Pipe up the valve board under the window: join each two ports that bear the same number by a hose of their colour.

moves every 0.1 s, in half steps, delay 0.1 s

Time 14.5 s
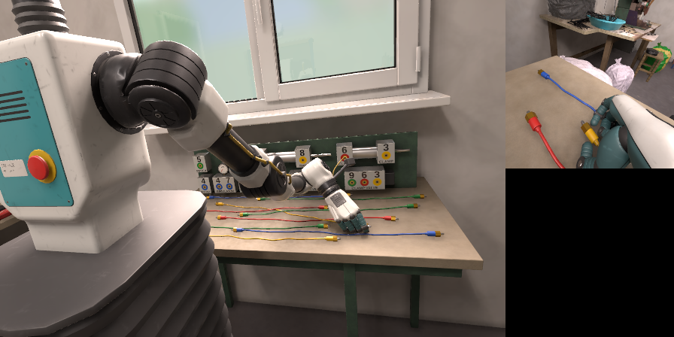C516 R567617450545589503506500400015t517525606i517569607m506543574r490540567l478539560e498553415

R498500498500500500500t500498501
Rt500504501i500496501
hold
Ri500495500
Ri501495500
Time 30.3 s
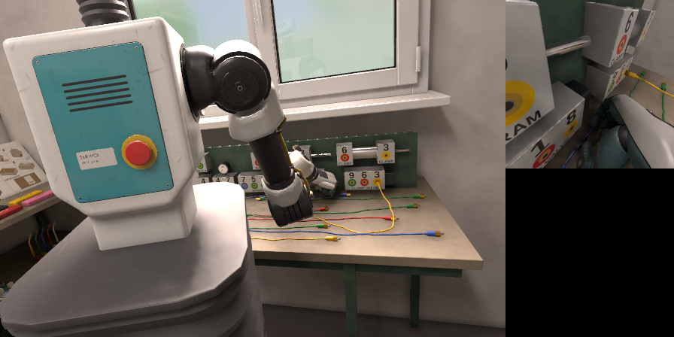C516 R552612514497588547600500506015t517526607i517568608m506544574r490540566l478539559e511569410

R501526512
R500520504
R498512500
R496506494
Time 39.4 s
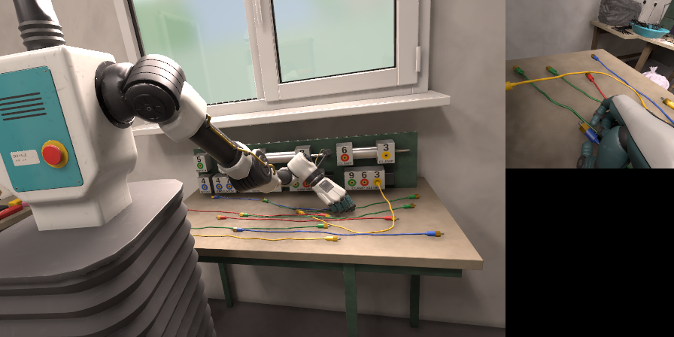C516 R565617485542589518539500408014t517527606i518567607m506544574r490540566l479539560e489556438

Ri499501501
Rt500502500
hold
Rt500501500
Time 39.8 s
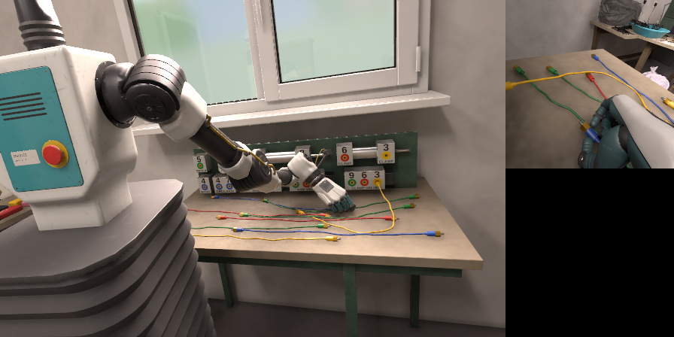C516 R565617485542589518539500408008t518532607i518566607m506544574r490540566l479539560e489556438

Rt500502500i500501501
Rt500502500
Rt500502500
Rt500502500
hold
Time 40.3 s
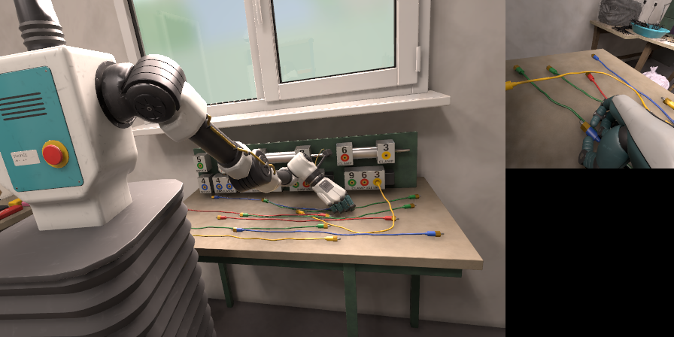C516 R565617485542589518539500408006t518534607i518566607m506544574r490540566l479539560e489555438

hold
Rt500504497i501493498m500500499r500500499l500500499
Rt501513492i502485494m500500497r500500497l500500497
Rt503519487i504480489
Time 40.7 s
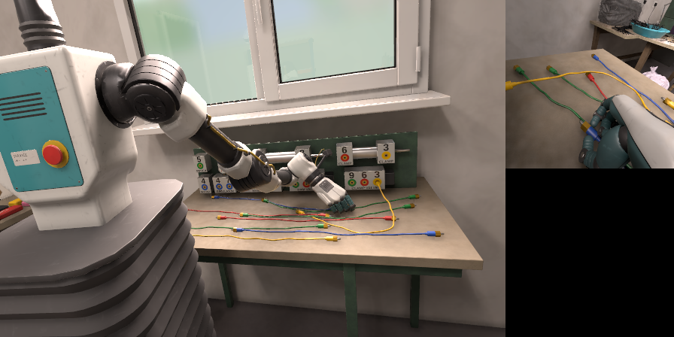C516 R565617485542589518539500408005t518535607i518566607m506544574r490540566l479539560e489556438

Ri504482490m500500497r500500497l501500497
Rt502516492i504482490m500500497r500500497
Rm500500497r500500497l501501498
Rt501515491m500500497r500500497l500500498
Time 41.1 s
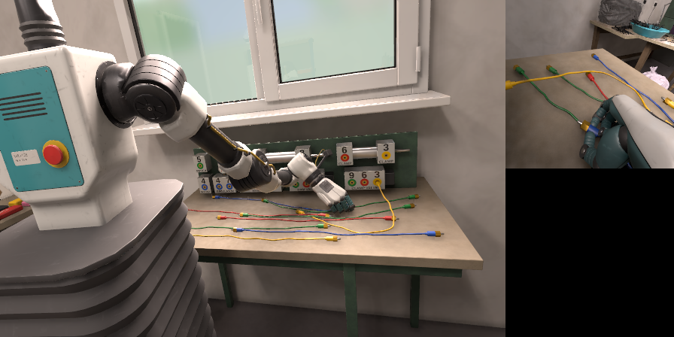C516 R565618485542589518539500408000t519540603i518562606m506544570r490540563l479539556e489556438

Rt501516490i504481489m500500497r500500497l500500498
R494496500t502520486i505476485m500500497l500500498
R488488503t502522485i506475483m500500497r500501498l500501498
R492474502m500500497l500501498
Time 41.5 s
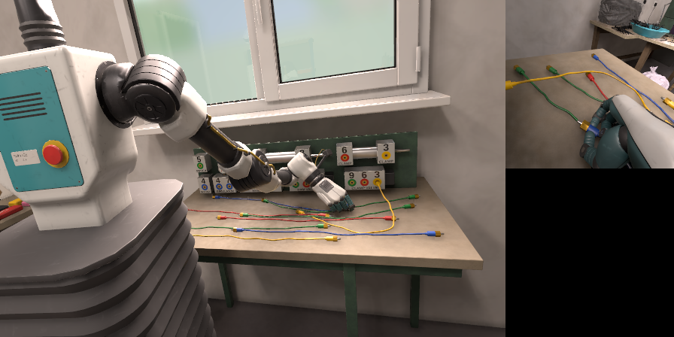C516 R565617486542589518539500408000t520541603i518562607m506544566r490540559l479540553e489556438

R506452490t502521485i505476484m500501498r500501498
R531434469500496498500t502518488i505479487m500501498l500501498
R556424444500492500500t501514491i503483490m500501498r499501498
R577424425500488500500t501510494i503486493m500501498
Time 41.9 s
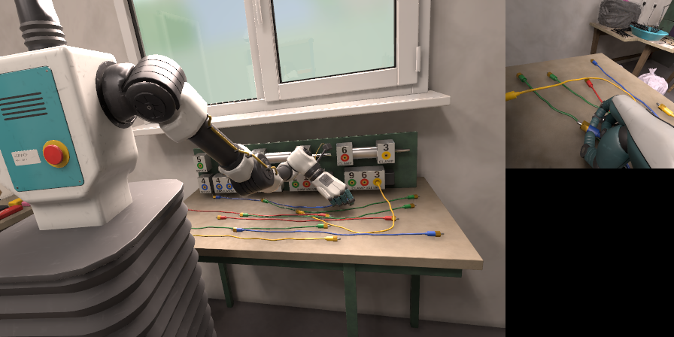C516 R566610484542589518540500408000t519541604i518562607m506545563r491541557l479541551e491558433

R590432414500488500500t501509495i502487494r499501499l500501499
R594448410500486500500m500500501r500502500l500501500
R596458408500486500500
R598470406500484500500
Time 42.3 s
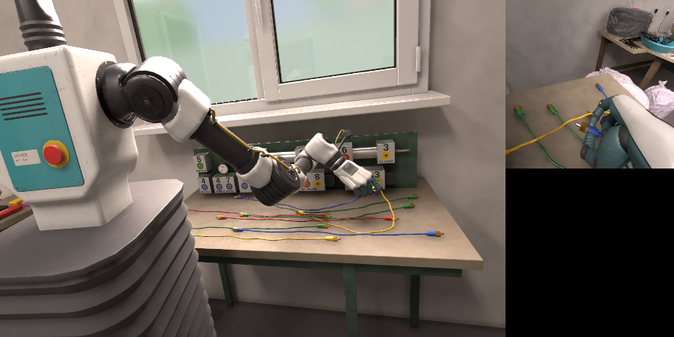C516 R581599471540589521546500411000t518539604i520562608m506546561r490542555l478542550e506556415

R600482406500484500500
R600492404500484500500
R602496404500484500500t502513492i501485491
R600496404500484500500t502516490i502482489
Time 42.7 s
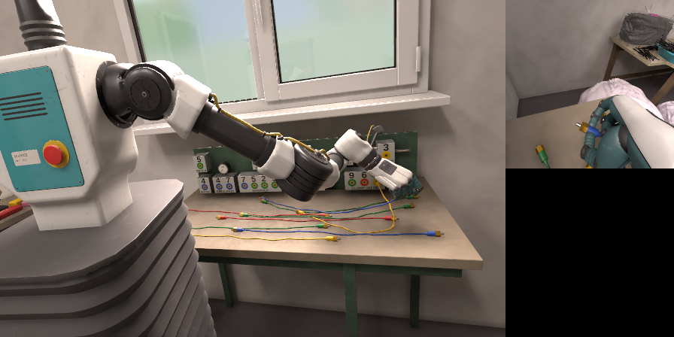C516 R603595451537589526557500418000t518539604i520562608m506545562r490543556l478542550e520545396

R600494404500486498500t503518488i504480487
R596494404498488498500t503521486i505478485
R586496408496490500500t504523484i506476483
R560498421490498500500t504524483i506476482
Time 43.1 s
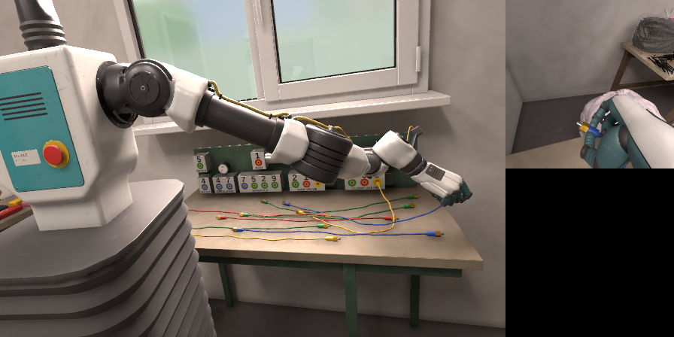C516 R621595435535589529564500423000t518540604i518561607m506545562r490543556l478542550e527535388

R500498448474518495500
R449494478464536490500
R430482499467538487500
R442472505477530485500
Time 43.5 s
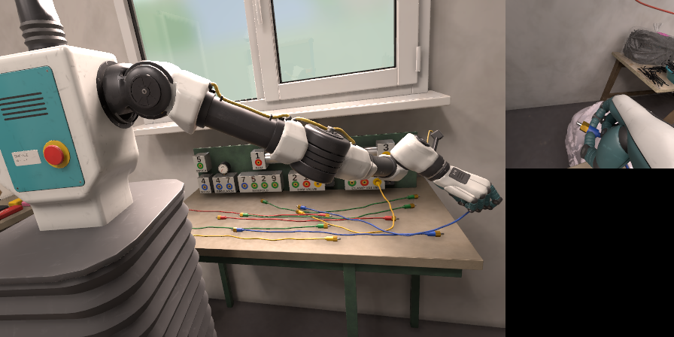C516 R629595421537591518561491421000t519540604i518561607m506545562r490543556l478542550e525537393

R464480504486516489500
hold
hold
hold
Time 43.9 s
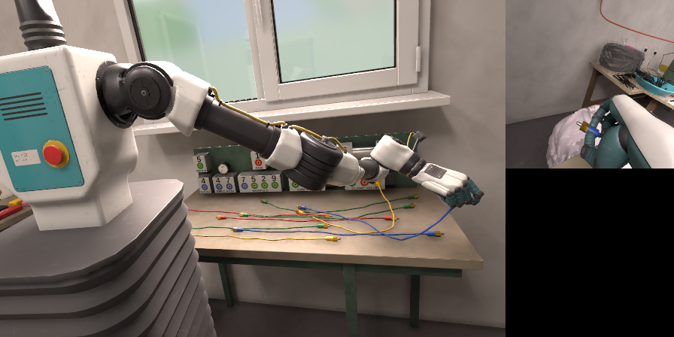C516 R621592421545589498546475415000t519540604i518561607m506545562r490543556l478542550e523541395

hold
hold
R494494500
R494494500
R494494500
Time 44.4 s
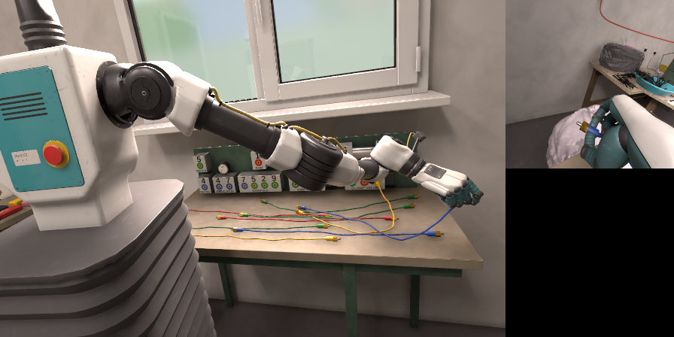C516 R621592421545589498545475414000t519540604i518561607m506545562r490543556l478542550e523541395

hold
hold
hold
B499501505
B497505516
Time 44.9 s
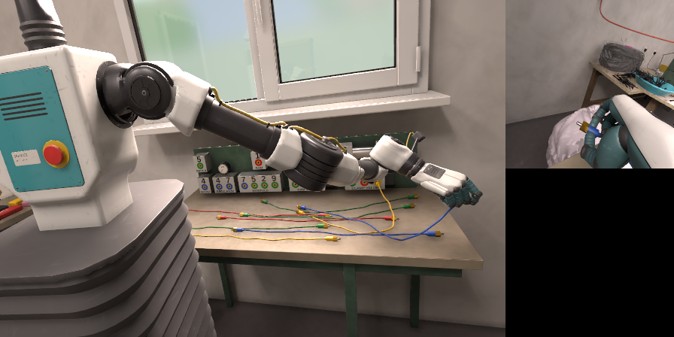C516 R621592421545589498546475415000t519540604i518561607m506545562r490543556l478542550e523541395

B493510531
Rt504522485i505477485 B490514546
Rt503518488i504481488m500500499r500501499l500500499 B487517558
Rt502514491i503484491m500501498r500501498 B486520567
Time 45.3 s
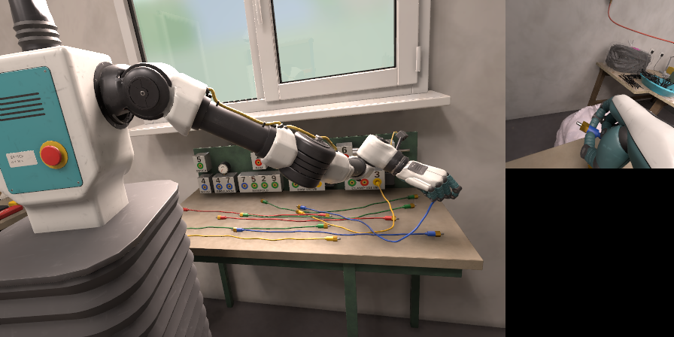C516 R614592437545589502552475418000t519540604i518561607m506545562r490543556l478542550e519541401

Rt502510495i502488494 B484521571
Rm501500500r499500500 B483522574
Rm500499501l501500501 B483521575
B485520571
